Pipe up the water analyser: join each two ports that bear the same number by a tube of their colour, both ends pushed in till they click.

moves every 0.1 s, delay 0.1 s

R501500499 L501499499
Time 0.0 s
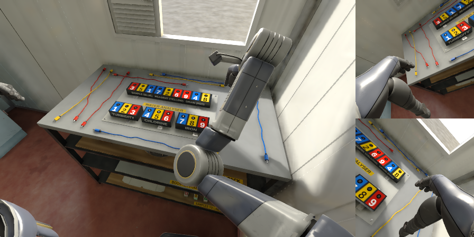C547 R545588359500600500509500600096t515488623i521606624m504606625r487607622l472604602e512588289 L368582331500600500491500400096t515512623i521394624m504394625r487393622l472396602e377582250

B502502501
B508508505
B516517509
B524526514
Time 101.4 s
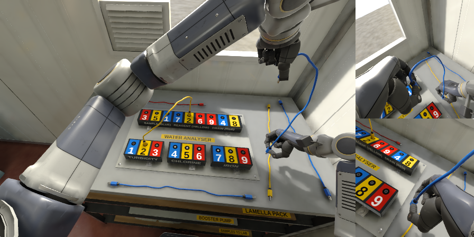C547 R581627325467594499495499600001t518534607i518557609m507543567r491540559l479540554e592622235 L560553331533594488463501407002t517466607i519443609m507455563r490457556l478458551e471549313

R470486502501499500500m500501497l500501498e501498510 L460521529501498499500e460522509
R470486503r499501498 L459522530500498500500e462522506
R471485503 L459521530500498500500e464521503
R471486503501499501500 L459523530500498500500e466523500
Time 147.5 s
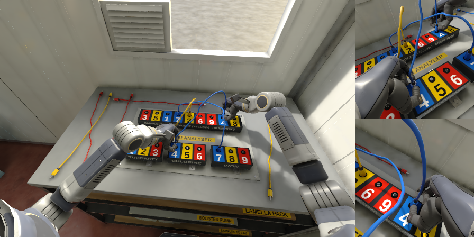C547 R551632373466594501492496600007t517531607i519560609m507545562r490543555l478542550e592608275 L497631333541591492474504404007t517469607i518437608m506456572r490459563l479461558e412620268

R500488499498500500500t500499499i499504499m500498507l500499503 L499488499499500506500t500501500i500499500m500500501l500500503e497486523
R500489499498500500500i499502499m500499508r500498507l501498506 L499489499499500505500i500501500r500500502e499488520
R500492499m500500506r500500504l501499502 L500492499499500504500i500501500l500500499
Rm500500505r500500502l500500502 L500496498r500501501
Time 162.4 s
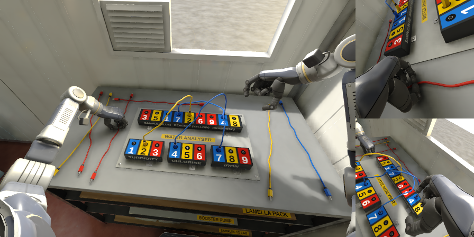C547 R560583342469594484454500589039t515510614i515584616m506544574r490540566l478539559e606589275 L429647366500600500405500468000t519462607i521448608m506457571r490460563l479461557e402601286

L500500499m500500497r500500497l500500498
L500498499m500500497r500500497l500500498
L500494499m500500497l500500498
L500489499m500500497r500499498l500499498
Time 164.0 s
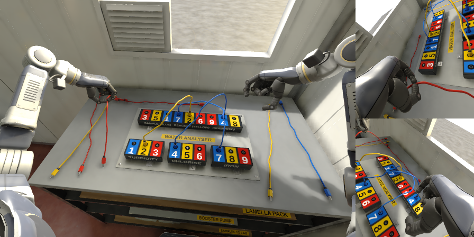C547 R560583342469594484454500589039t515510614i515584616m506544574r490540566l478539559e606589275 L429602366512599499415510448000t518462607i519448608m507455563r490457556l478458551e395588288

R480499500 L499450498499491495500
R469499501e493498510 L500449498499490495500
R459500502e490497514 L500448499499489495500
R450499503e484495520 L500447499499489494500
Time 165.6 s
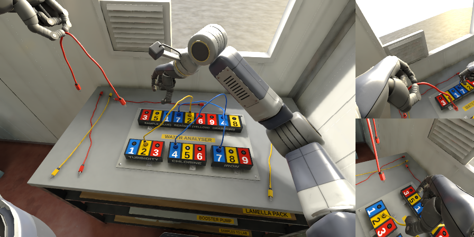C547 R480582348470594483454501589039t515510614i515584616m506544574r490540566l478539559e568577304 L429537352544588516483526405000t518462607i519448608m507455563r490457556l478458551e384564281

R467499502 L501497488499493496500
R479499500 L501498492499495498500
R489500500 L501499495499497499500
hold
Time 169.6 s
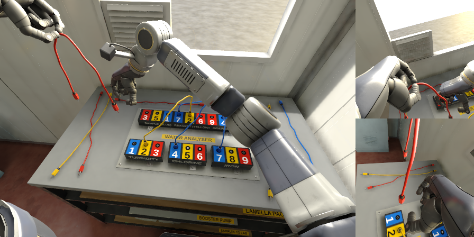C547 R454585343486594469425511565026t516518607i516574607m506544574r490540566l479539559e543569307 L429536347548585520496525403000t518462607i519448608m507455563r490457556l478458551e382565277

R496501494499497499500t500501500i500499500m500499500r500500499l500500501
R499500496t500503500i500498500m500500499l500499500
Ri500501500m500500501r500500501l500500501
Rt500501500i500499500
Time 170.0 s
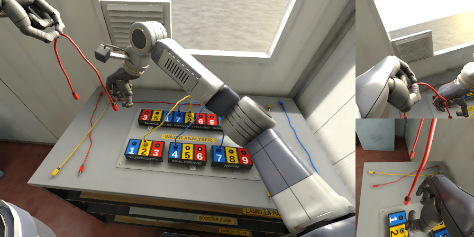C547 R452586341489594467422513562022t516520606i517571607m506543574r490540565l479539559e539568306 L429536347548585520496525403000t518462607i519448608m507455563r490457556l478458551e382565277

Rt501501500i500501500
Rt501504500i500496500
R500500497t501505500i501495500
R498501495501501501500
R496501493t500503500i500495500
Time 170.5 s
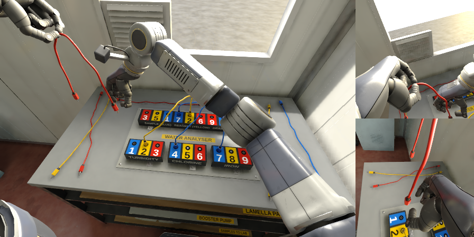C547 R451586341489594467423512562015t517525606i517567607m506544574r490540566l479539560e539568306 L429536347548585520496525403000t518462607i519448608m507455563r490457556l478458551e382565277

R495501492501501501500t500502500i500496500
R496501492t500502500i500496500
R497502494500501500500t501503500i501495500
R499501497500501500500t500503500
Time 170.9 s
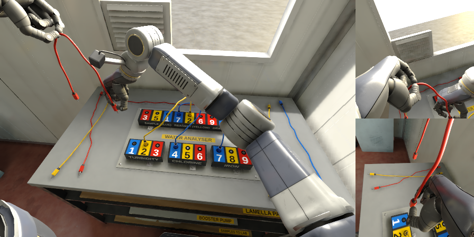C547 R449587338487594468423511563010t517528606i518563607m506544574r490540566l479539560e539570306 L429536347548585520496525403000t518462607i519448608m507455563r490457556l478458551e382565277

Rt500504500i500495500
Rt500504500i500495500
Rt500504500i500495500
Rt500500499i500499500
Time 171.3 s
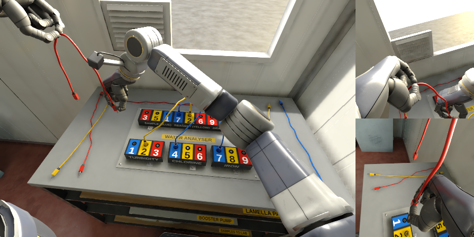C547 R449587338487594468424511564004t517532607i518558608m506544574r490540566l479539560e539570306 L429536347548585520496525403000t518462607i519448608m507455563r490457556l478458551e382565277

Rt501509495i502491494m500500498r500500499l500500499
R501498498t503518489i504483487m500500497r500500497l500500497 L500500499t501493496i501507496
R499493497501501501500t504525484i506478482m500500497l501500497 L497501499t500500501i500499501m500500502r500501502l500501501
R496486496501503501500m500500497r500500497 L491503500t498514506i497482506m500501507r500502507l500501503
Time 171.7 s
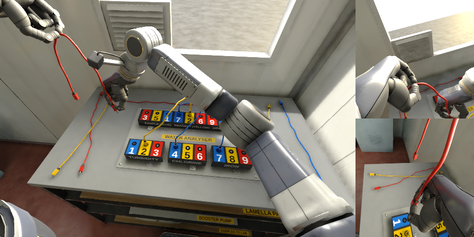C547 R449587338487594468424511564002t518533606i519557608m506544572r490540564l479539558e539570306 L429536347548585520496525403000t517462607i519448608m507455563r490457556l478458551e382566277

R492476495501505501500t503526483i506476481m500500497r500500497l501501498 L483507500499501501500t497523507i496470507m500501506r500502506l501503506
R489467493501507502500m500500497l500500498e491479500 L476511501498502502500t498525506i497472506m500501508l501502507e497505493
R486458491502508503500m500500497r500500497l500500498e489473499 L470514502498502502500t497517503m500500506r500500502e496504491
R484452489502509503500t502525482m500500497r500500497l500500498e484468497 L466517502497501502500t499508500r500500502
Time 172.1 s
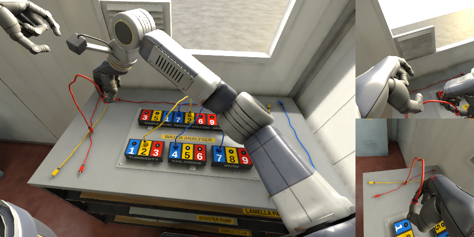C547 R444575336482594471429508570002t519534607i518557608m506544568r490540561l479540555e537564306 L420540348547587518494523403033t515485615i515419616m507457571r490459562l479461558e381568275

R483450488502510503500 L468520502497501502500t500503500r500500502
R484450489503510503500i506475480m500500497r500501498l500501498 L471524501497502503500r500500502l500500501
R486455491503509502500 L477531500496502503500t501500500i500500499r500500502
R488463492502507502500 L484538498496502503500
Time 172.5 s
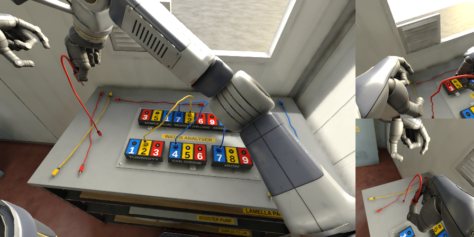C547 R436554332474594478440502580001t519534607i518557608m506544565r490540558l479540553e530550304 L406550349544589512491518402039t515490615i515416616m507456574r490459565l479461559e380571271

R492474494501505502500m500501498r499501498l500501498 L491546496496502504500
R495483496501503501500 L495551495496503504500e504529488
R499491497501502501500 L497552495495503503500e505528487
R501497498t501525482r500502499 L498552495495503503500e506526488
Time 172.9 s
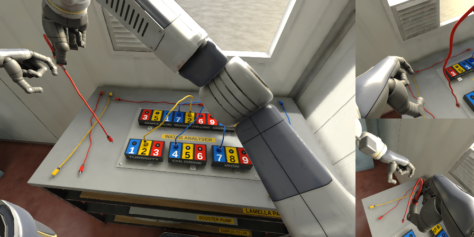C547 R432543330471594482446500584002t519534607i519557608m506545563r490541556l478542551e524542300 L401571347540591505486511402039t515490615i515416615m507456574r490459566l478461560e381582267

L497553495495502504500e508527488
R501500499 L498553495496502504500e509525489
L499552495496502503500e510525489
L501551496497502502500e511524490
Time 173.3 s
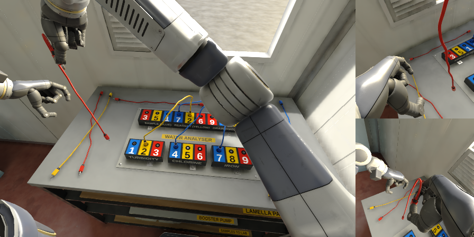C547 R432543330471594482446500584002t519534607i518557609m506545563r490543556l478542551e524542300 L400593345536593498483504402039t515490615i515416615m507456574r490459566l478461560e384594261

L505549496498502502500e513524490
L508546497e515524490
L509541498e515521491
L508534498
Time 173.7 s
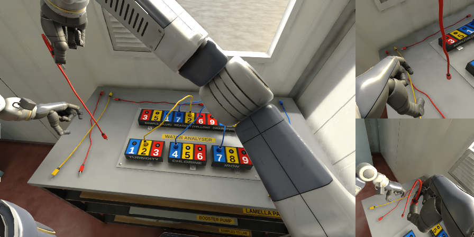C547 R432543330471594482446500584002t519534607i518557609m506545563r490543556l478542551e524541300 L402617344534594493480500402039t515490615i515416615m507456574r490459566l478461560e390605257

L506524498
L504514498
L503506499
hold
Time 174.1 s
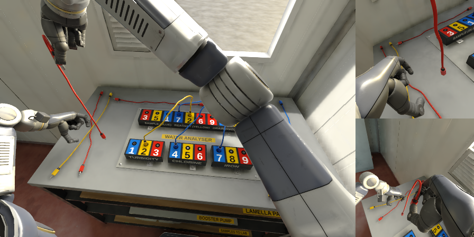C547 R432544330471594482446500584002t519534607i518557609m506545563r490543556l478542551e524542300 L404627344534594493480500402039t515490615i515416615m507456574r490459566l478461560e395611254

L501499499
hold
hold
hold
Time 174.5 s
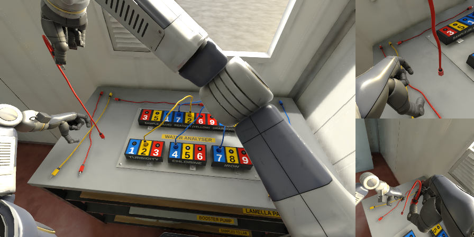C547 R432544330471594482446500584002t519534607i518557609m506545563r490543556l478542551e524542300 L404627344534594493480500402039t515490615i515416615m507456574r490459566l478461560e395611254

hold
hold
hold
hold
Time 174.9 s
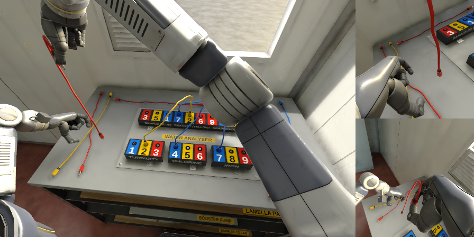C547 R432544330471594482446500584002t519534607i518557609m506545563r490543556l478542551e524542300 L404627344534594493480500402039t515490615i515416615m507456574r490459566l478461560e395611254

hold
hold
hold
hold
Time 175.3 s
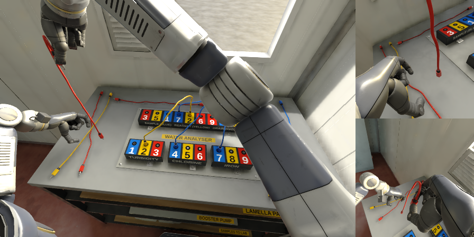C547 R432544330471594482446500584002t519534607i518557609m506545563r490543556l478542551e524542300 L404627344534594493480500402039t515490615i515416615m507456574r490459566l478461560e395611254

hold
Rt501525482i506474478
hold
hold
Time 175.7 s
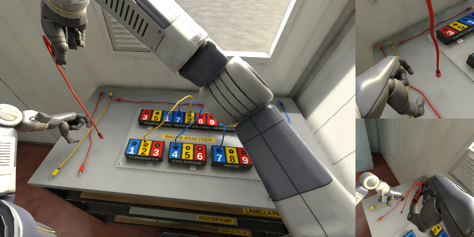C547 R432544330471594482446500584002t518534607i519557609m506545563r490543556l478542551e524542300 L404627344534594493480500402039t515490615i515416615m507456574r490459566l478461560e395611254

hold
hold
hold
hold
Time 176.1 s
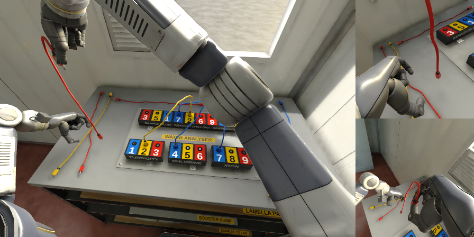C547 R432544330471594482446500584002t517535607i519558609m506545563r490543556l478542551e524542300 L404627344534594493480500402039t515490615i515416615m507456574r490459566l478461560e395611254

hold
hold
hold
hold
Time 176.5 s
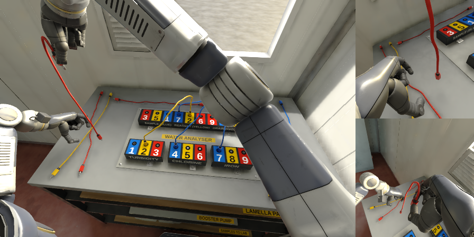C547 R432544330471594482446500584002t517535607i519558609m506545563r490543556l478542551e524542300 L404627344534594493480500402039t515490615i515416615m507456574r490459566l478461560e395611254

hold
hold
hold
hold
hold
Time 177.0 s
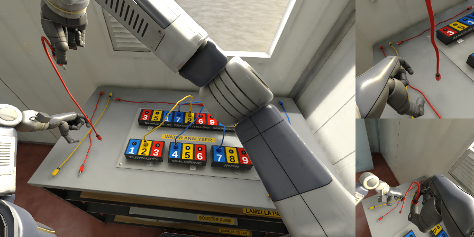C547 R432544330471594482446500584002t517535607i519558609m506545563r490543556l478542551e524542300 L404627344534594493480500402039t515490615i515416615m507456574r490459566l478461560e395611254

hold
L502500498500497500500t500499498i500502497
L505502497500494500500t501491491i501510492
L508504496501491499500t500498500i500502500
L511505495502487498500t500496500i500503500m500500498r500500498l500499498
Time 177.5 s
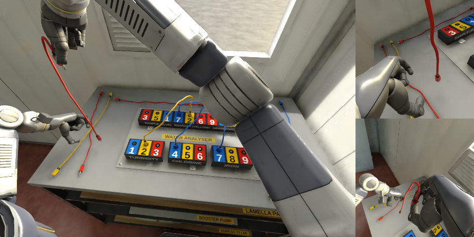C547 R432544330471594482446500584002t517535607i519558609m506545563r490543556l478542551e524542300 L404628343534594495484500401034t515487612i516420612m507456574r490459566l478461560e397613252

L514507494502484497500t500498497i500502497m499500500r500500501l501500500
L516507495502483497500t501498495i501502495
Rt503524483 L516506496502485498500t501499495i501501496m500500501l500500501
L514505497501489499500t501498498i501503499e517512491
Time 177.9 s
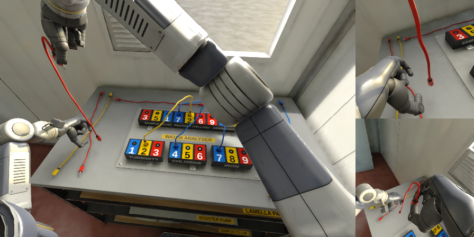C547 R432544330471594482446500584002t517535607i519558609m506545563r490543556l478542551e524542300 L410631342538592506507503400027t516483608i516424608m506456574r490459566l479461559e406621246

L511503498500494499500i500501499
L507501499t500497499i500503499m500500499r500500499l500500499
Lt500497500i500502500m500500501l501500500
Lt500499500m500501500
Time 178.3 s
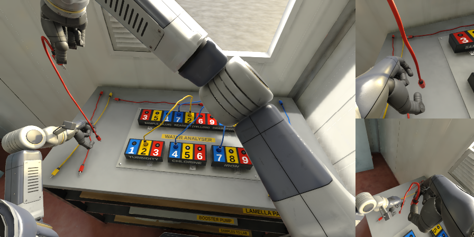C547 R432543330471594482446500584002t517534607i519558609m506545563r490543556l478542551e523541300 L414632342539592511518504402025t517481606i517426607m506456574r490459566l478461560e411625244

Lt500497500i500503500m500500498r500500498l500500499
Lt500501500i500501500m500500499r500500501l500500501
L502499499t500499500i500503500m500500501l500500501
L505500499501500501500t501496500i501504501r500500501l500500501
L508501500501500502500m500500501
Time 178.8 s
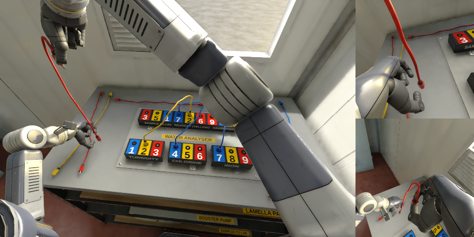C547 R432543330471594482446500584002t517534607i519558609m506545563r490543556l478542551e523541300 L415632342539592510518504402021t516479606i517429607m506457573r490459566l479461560e412625244

L510501500501500502500t501496500i501505500
L510501499501500502500t500497500i500505500
L506500499i500505500
Lt500497500i500505500
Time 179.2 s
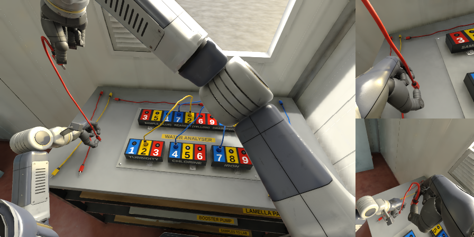C547 R432543330471594482446500584002t517534607i519558609m506545563r490543556l478542551e523541300 L418633342536593512518506402013t517474606i518435608m506457574r490459566l478461560e414626244

Lt500497500i500505500
Lt501496500i501505500
Lt501496500i501505500
Lt500496500i500505500
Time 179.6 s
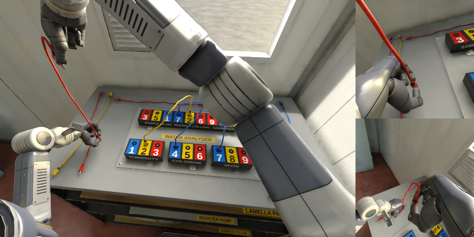C547 R432543330471594482446500584002t517534607i519558609m506545563r490543556l478542551e523541300 L419633342536593512518506402006t517470606i518441608m506457574r490459566l478461560e415626244

Lt500498500i500503500
Lt501491495i502509494m500500498r500500499l500500498
Lt502482489i504518487m500500497r500500497l501500497
Lt503475483i505523480m500500497
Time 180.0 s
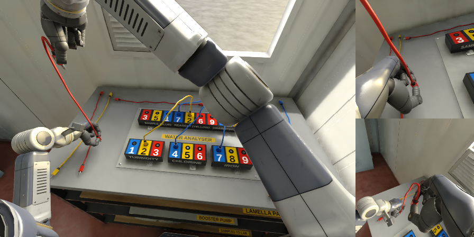C547 R432543330471594482446500584002t517534607i519558609m506545563r490543556l478542551e523541300 L418633342536593512518506402002t518467607i519444609m506457574r490459566l478461560e414626244

R502499499 L502499499t503476484i505523481m500500497r500500497l501499497
R507502501500501500500 L507498498500501500500t503474482i505525479m500500497r500500497
R514505504500502500500 L513497498500502500500m500500497l500500498
R524510509500503500500 L522494497500503500500i506526479m500500497r500500497l500500498
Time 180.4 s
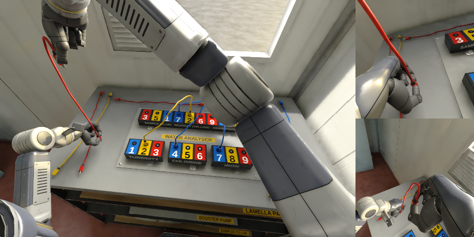C547 R433544331471594482447500585002t517534607i519558609m506545563r490543556l478542551e524542300 L420633342536593512517506402002t518466607i519443609m506457570r490459562l479460556e415627244

R533514514500504501500e531516513 L531491496500504501500
R541518518500506501500e538518514 L539489495500504500500m500500497r500500497l500499498
R546520520500507501500e541521512 L544488495500505500500e501499507
R548521520500507501500 L546487495500506500500m500500497r500499498l500499498e497499510
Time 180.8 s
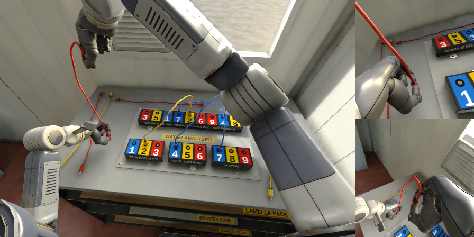C547 R446550337469594484453499588002t517534607i519558609m506545563r490543556l478542551e537549306 L432630341536593510512505401001t518466607i518443609m506457567r490460559l479460554e417628245

R548522521500506501500 L545487494500506500500e497499513
R547521521500506501500 L545487494500506499500e497497515
R547522521500507501500t503524484i506474476 L546487494500506499500m500499499r499499499l500499499
R547522521501507501500 L546488494500506500500
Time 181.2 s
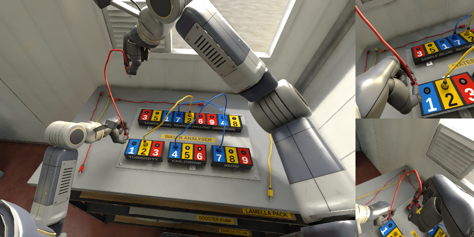C547 R467560347465593488462498592002t517534607i519558609m506545563r490543556l478542551e555559308 L452625339537593506503505400001t518466607i518443609m506457564r491459557l478459552e416627250

R548521521501507500500 L546488494500505500500
R548521520500507500500 L546487495500505499500i506526478m500499499r500499499
R548522520500507501500e532519489 L546487495500506499500e497489533
R547522521500507501500e530518488 L546488494500506500500t504473480i507527478e499487536
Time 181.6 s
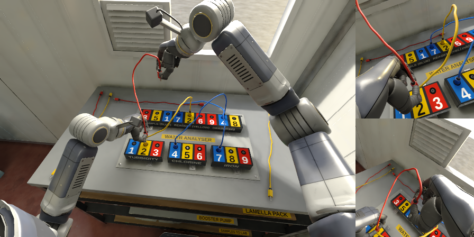C547 R487570357463593492472497596002t517534607i519558609m506545563r490543556l478542551e570569305 L472619336538592503495505400002t518466607i518443609m506455563r490458556l478458551e415624261

R547521521501507501500e526518487 L545488494500506500500e505487537
R547521521501507501500e523518486 L545487494500506499500e510486537
R546522520500507500500e520517486 L545487494500505499500
R542524519500506500500e516516487 L545487495500505499500
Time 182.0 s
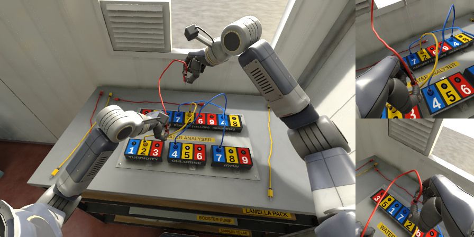C547 R505578366461592496482496598002t517534607i519558609m506545563r490543556l478542551e582577299 L489615334538592499487505401002t518466607i518443609m506455562r490457556l478458551e417618277

R537527516501505501500e514517487 L545488495500506499500
R527532511501504501500 L542491495500506499500
R517536507500503500500 L538495495500505500500
R508539503 L531503495501504500500
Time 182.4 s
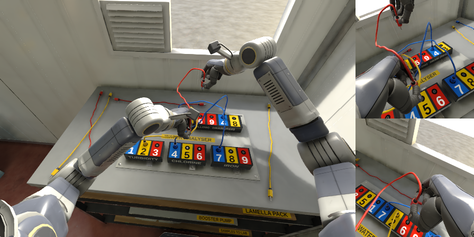C547 R524592374460591500491496599002t517534607i519558609m506545563r490543556l478542551e588585293 L511609332539592495478504403002t519466607i518443609m506455562r490457556l478458551e425612291

R502542500 L522512496
R500542498e499522487 L512521496500501499500
R499540498e499519488 L504527498
R499536499e497517490 L500526499
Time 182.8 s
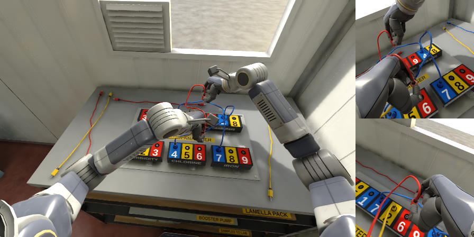C547 R526610375460592500492496600002t517534607i519558609m506545563r490543556l478542551e588596288 L522614331538592494474504404002t519466607i518443609m506455562r490457556l478458551e431612293

R499530500e496514492 L499522499
R500522500e497510494 L499516499
R500515499e498506496 L499511500
R500509498 L500506500
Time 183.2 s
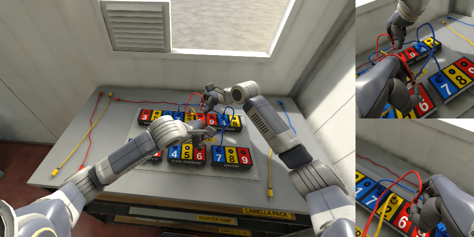C547 R526624376460592501492496600002t517534607i519558609m506545563r490543556l478542551e587602284 L522624331539592494474504404002t519466607i518443609m506455562r490457556l478458551e430617287

R500504499 L500504499
R500501499
R499500499 L499500499
hold
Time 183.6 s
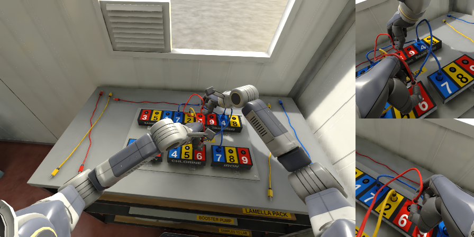C547 R526627376460592501492496600002t517534607i519558609m506545563r490543556l478542551e587603283 L522627331539592494474504404002t519466607i518443609m506455562r490457556l478458551e430619285

hold
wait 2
R499499500
L499500500
hold
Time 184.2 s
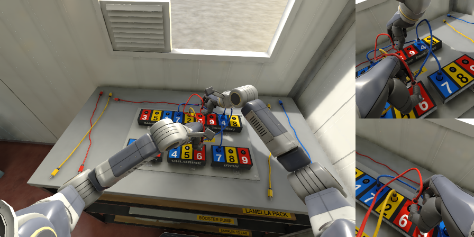C547 R525627376460592500492496600002t517534607i519558609m506545563r490543556l478542551e587603284 L522626331539592494474505404002t519466607i518443609m506455562r490457556l478458551e429619285

R499499499
L499499499
Rt504524485
Rt504525484i507473475 L499500499t502472479i507528477
R500501499 L499501499
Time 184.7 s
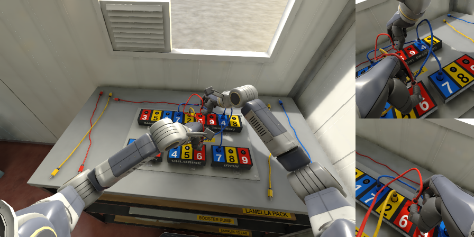C547 R525627376460592501492496600002t517534607i519557609m506545563r490543556l478542551e586603284 L521627331539592494474504404002t519466607i518443609m506455562r490457556l478458551e429619285

R499502499 L498502499
R499504499 L498504499
R499505499500500499500 L498506499
R499506499 L499507499
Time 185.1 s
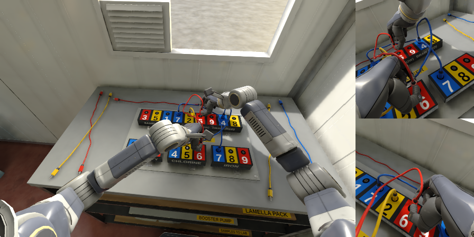C547 R525628376460592500492496600002t518534607i518557609m506545563r490543556l478542551e586603283 L521628331539592494474505404002t519465607i518443609m506455562r490457556l478458551e429619284

R499506499 L499507499e497501497
R499506499 L499507499
R500506499 L500507499
R500507499 L500508499
